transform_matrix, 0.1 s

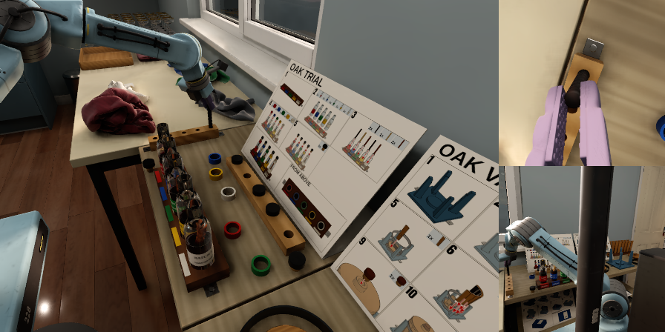R 679 337 115, 36 21 -91, 51 -86 0, 12. Base. Camera 460 -444 477, 33 73 -60, 91 -41 1
matrix: 0.780 0.511 0.362 0.679 0.464 -0.860 0.214 0.337 0.421 0.001 -0.907 0.115; gripper: 0.012
base: 0.000 0.000 0.000

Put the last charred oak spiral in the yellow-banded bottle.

matrix: 0.780 0.511 0.362 0.679 0.464 -0.860 0.213 0.337 0.420 0.002 -0.907 0.115; gripper: 0.000
